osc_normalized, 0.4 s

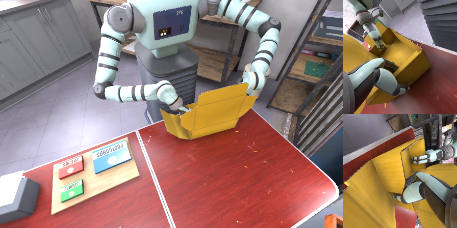R 481 -101 30, 50 -20 -84, 20 97 -11, 0, tips 13 34 104, 18 44 105, 3 44 104. L 491 110 26, 1 11 -99, 10 99 11, 34, tips 13 -20 104, 18 -67 105, 3 -66 105. Base. Camera 875 -333 636, -62 24 -75, 41 91 -5

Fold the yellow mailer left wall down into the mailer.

[0.000, 0.000, 0.000, 0.000, 0.000, 0.000, 1.00, 0.000, 0.000, 0.000, 0.000, 0.000, 0.000, 0.000, 0.000, 0.000, 0.002, 0.016, 0.009, -0.010, 0.008, 0.000, 0.28, 0.001, -0.016, 0.000, 0.000, 0.000, 0.000, 0.000, 0.000, 0.000, 0.000, 0.000, 0.000]
